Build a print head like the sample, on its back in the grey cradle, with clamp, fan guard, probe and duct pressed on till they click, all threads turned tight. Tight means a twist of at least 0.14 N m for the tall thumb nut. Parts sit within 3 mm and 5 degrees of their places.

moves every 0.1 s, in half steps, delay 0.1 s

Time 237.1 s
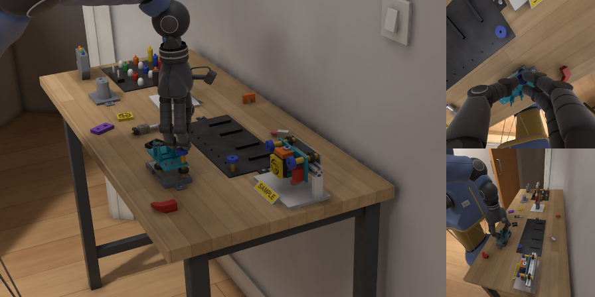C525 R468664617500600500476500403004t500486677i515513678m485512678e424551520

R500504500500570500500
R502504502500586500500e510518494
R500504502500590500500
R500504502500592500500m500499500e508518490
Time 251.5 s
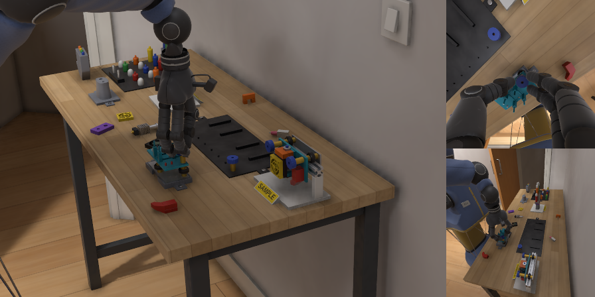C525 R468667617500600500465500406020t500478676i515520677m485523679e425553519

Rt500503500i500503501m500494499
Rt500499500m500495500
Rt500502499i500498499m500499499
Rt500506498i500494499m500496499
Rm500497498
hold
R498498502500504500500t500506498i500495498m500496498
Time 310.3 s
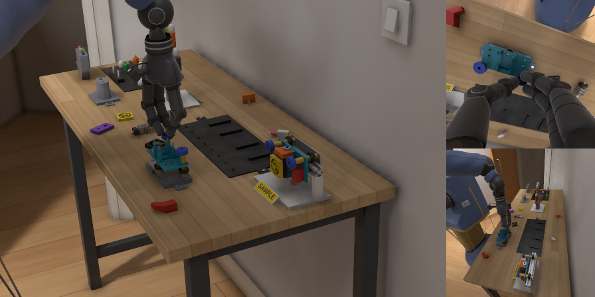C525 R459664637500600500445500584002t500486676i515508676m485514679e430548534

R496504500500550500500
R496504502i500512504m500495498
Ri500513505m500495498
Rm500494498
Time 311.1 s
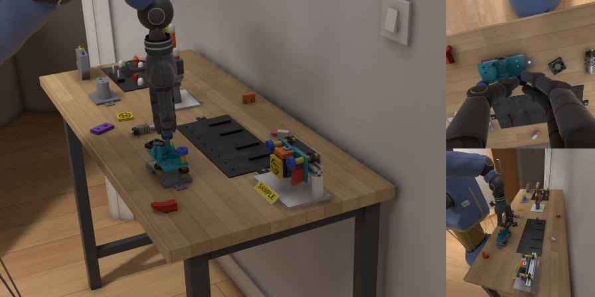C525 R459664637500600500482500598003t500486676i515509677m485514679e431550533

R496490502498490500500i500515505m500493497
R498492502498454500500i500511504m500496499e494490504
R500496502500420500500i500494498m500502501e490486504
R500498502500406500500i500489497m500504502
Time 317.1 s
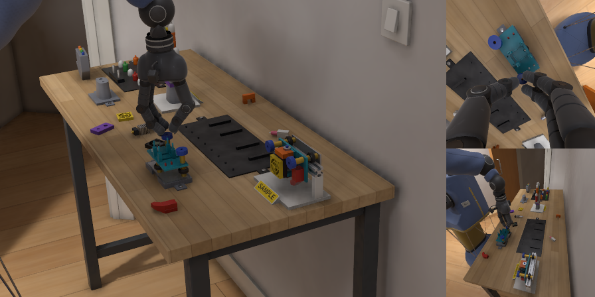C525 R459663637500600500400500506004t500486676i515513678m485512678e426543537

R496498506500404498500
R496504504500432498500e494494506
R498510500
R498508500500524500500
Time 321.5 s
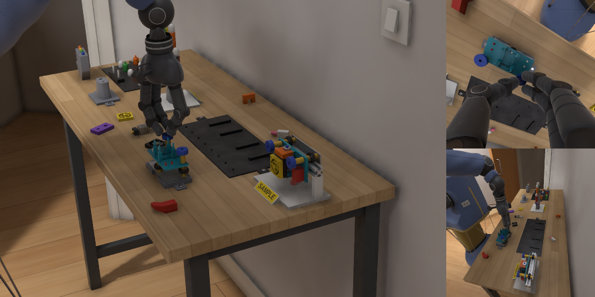C525 R459664637500600500438500579003t500486676i515512678m485513678e430548534

R496504498500586500500
R496504500498550500500i500503501
R498504502498518500500
Ri500503501
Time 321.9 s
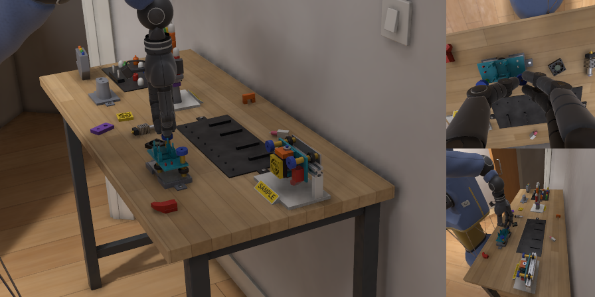C525 R458664637500600500481500598004t500486676i515512678m485513678e431550533

R498504500
R498502500t500494500i500511501m500506500
R498496500t500489500i500517501m500512500
R498490502500488500500i500518501m500514501
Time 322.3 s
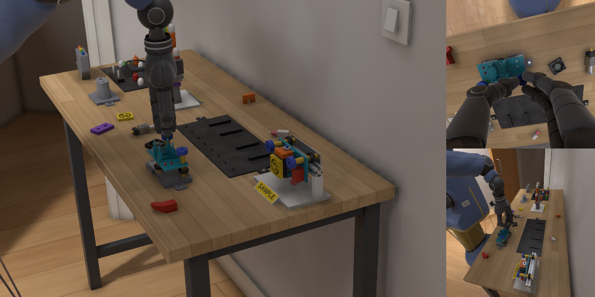C525 R458664636500600500483500598010t500483676i515517678m485514677e431550533

R500490502500452498500i500505500m500509501e492490502
R500496502498420498500t500498501i500498500m500502500e490486506
R498502504498406500500i500495500m500498500
R500506504500402500500i500497499e496494506
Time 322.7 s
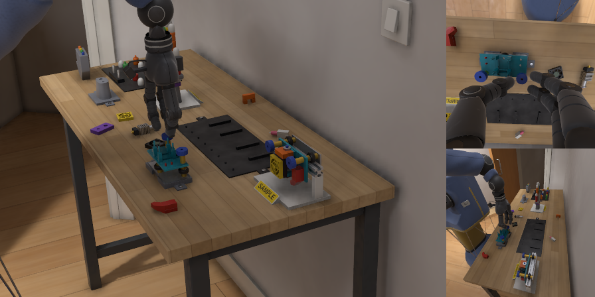C525 R459663637500600500452500587027t500476676i515526679m485525678e429548534

R502510502500402500500
R500510504500404500500e498492506
R498512504500404500500e498492508
R498508504500414498500e498494506
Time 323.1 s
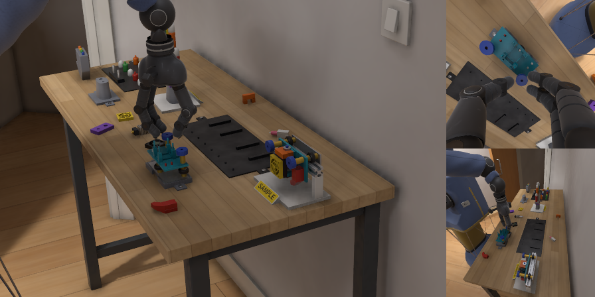C525 R459666637500600500403500524025t500475677i515523678m485523678e428545537

R498504502500452498500
R498498502500486500500
R496498502500498500500
hold
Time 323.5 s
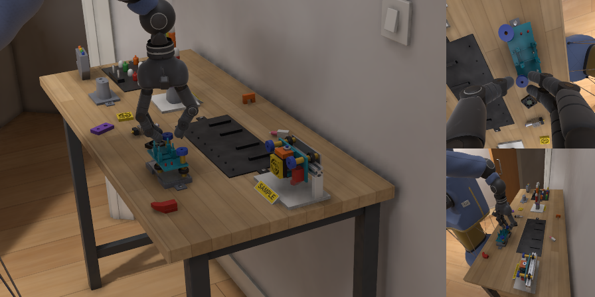C525 R459667637500600500400500493025t500475677i515523678m485523678e428544537

Rt500506500i500496501m500494500
hold
Rt500506500i500495500m500494500
Rt500500499i500499499m500494499
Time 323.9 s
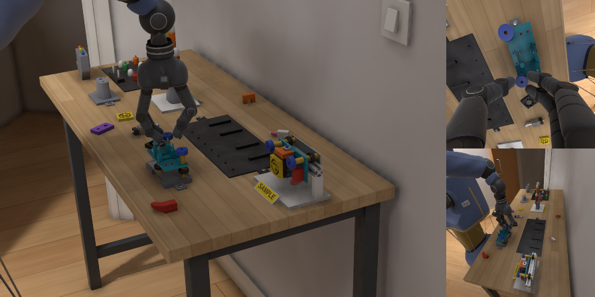C525 R459667637500600500400500493018t500479677i515521679m485519679e428544537

Rt500504499i500496499m500497499
Rt500509497i500493498m500495498
Rt500512495i500492497m500494497
Rt500510496
Ri500493498
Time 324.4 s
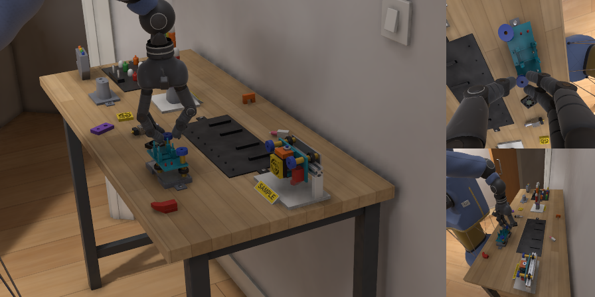C525 R459667637500600500400500493015t500481677i515519678m485517678e428544537

R498496502m500493498
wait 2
Ri500492497
hold
R498498500500510500500t500510496m500492497
R498500500500542500500
R498502500500572500500e510516492
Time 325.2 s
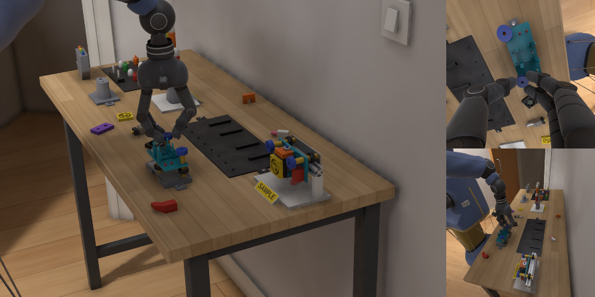C525 R459667637500600500400500500014t500481676i515519678m485517678e428545537

R498502498500584500500t500511496i500491497m500491497
R498500500500576500500t500512496
R498500500500544500500
Re500500500
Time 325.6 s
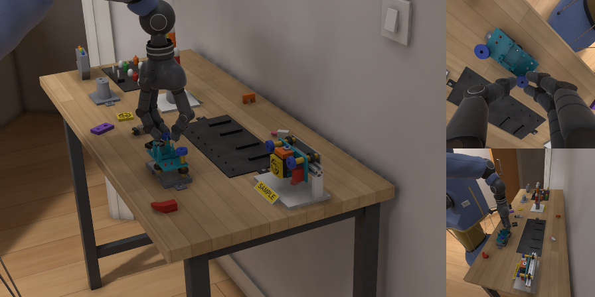C525 R459667637500600500415500553014t500481676i515519678m485517678e430548535

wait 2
Rt500508497i500494498m500494498
Rt500502500i500499500m500499500
Rt500499500i500501500m500501500
Rt500498500i500502500m500502500
Rt500497500i500503500m500503500
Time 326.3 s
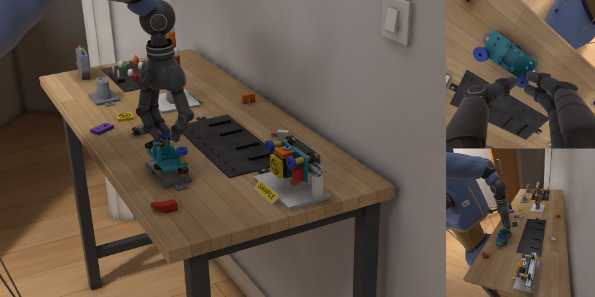C525 R459667637500600500416500555016t500480677i515520678m485518678e430547536

Rt500497500i500503500m500503500
Ri500503500m500503500
Rt500498500i500501500
hold
Ri500499500
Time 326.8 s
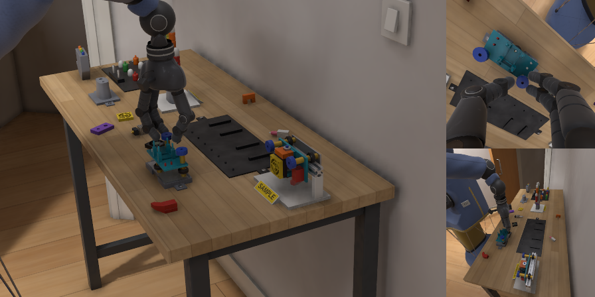C525 R459668637500600500416500554024t500476677i515523678m485523678e430547536

hold
R498494502
R498492502500490500500
R498494502500458500500
R498496504498428498500
R498498504498416498500e492488510
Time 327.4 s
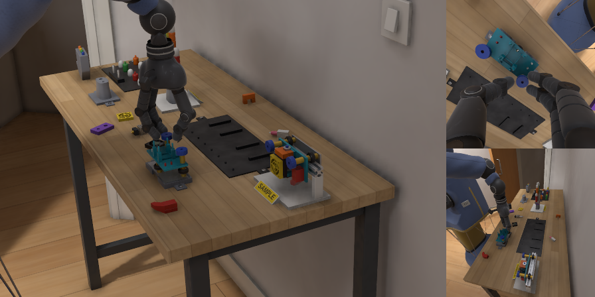C525 R459667637500600500409500542024t500476677i515523678m485523678e429547535

R498498504500426500500
R498498502500458500500
hold
hold
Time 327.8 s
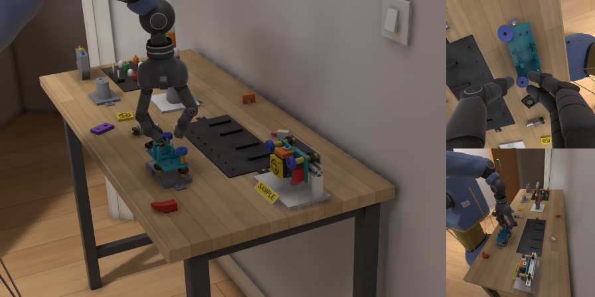C525 R459667637500600500400500494024t500476677i515523678m485523678e428545537

R498496502500500500500t500503500i500498500m500498500
Rt500506500i500495500m500494500
Rt500506500i500495500
Rt500506500i500495500m500494500
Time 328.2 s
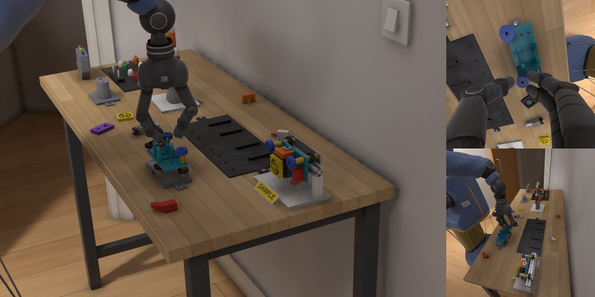C525 R459667637500600500400500493018t500480677i515520678m485520679e428545537

Rt500504498i500498499m500497499
Rt500508496i500495497m500494497
Rt500512495i500492497m500491496
Rt500512495i500491497
Rm500491496
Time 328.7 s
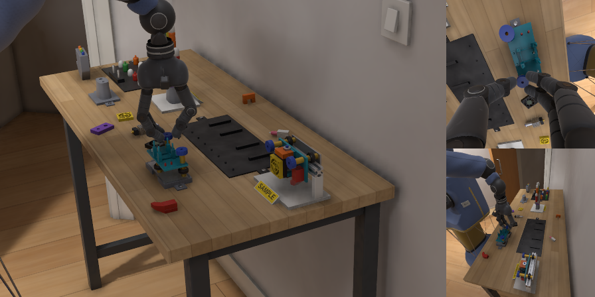C525 R459667637500600500400500493014t500482676i515519678m485518678e428545537

hold
Rm500491497
hold
R498498502500502500500
R498500502500526500500e504504498
R496502500500560500500
R496502500500580500500e512516491
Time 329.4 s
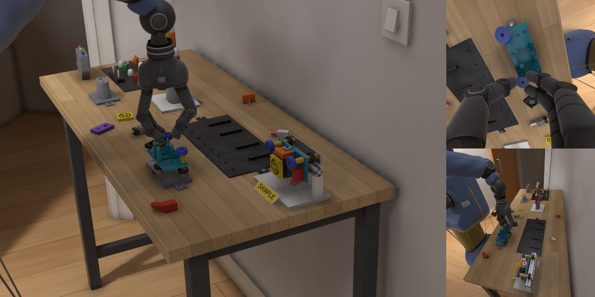C525 R459667637500600500401500515014t500482676i515518678m485518678e429546537

R498502500500584500500
R498500500500560500500
R498500502500526500500
hold
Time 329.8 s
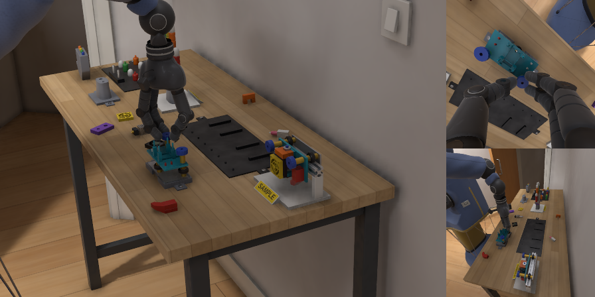C525 R459667637500600500415500553013t500482676i515517677m485519678e430548535

hold
hold
Rt500510497i500495499
Rt500505499i500498500m500496499
Rt500499500i500501500m500501500
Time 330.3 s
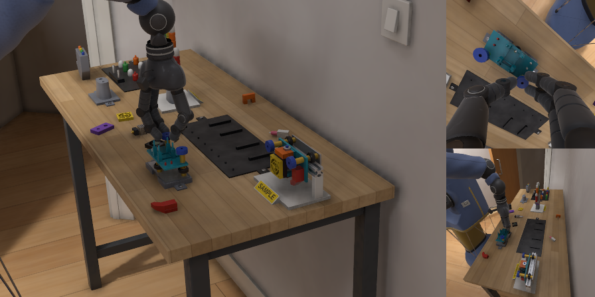C525 R459667637500600500416500554013t500482676i515517677m485519678e430548535

Rt500499500i500502500m500502500
Rt500498499i500503500m500503500
Rt500498499i500504500m500503500
hold
